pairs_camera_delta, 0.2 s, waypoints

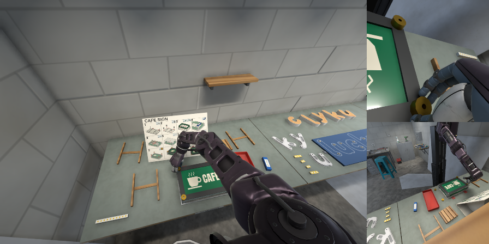R -29 275 756, 0 74 67, -56 55 -62, 23, tips 13 20 105, 20 57 105, 5 56 105, -8 34 48, -18 34 43. Base. Head -28 42. Camera 1607, 0 -74 -67

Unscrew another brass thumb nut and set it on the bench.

position x=+0 y=+0 z=+0 rotation rx=-0.1 ry=+0.3 rz=+0.1 grip=+3 thumb thumb_x=-1 thumb_y=-1 thumb_z=+0 index index_x=+0 index_y=+2 index_z=+0 middle middle_x=+0 middle_y=+2 middle_z=+0 ring ring_x=+0 ring_y=+0 ring_z=+0 little little_x=+0 little_y=+0 little_z=+0 | base forward=+0 left=+0 turn_left=+0.0
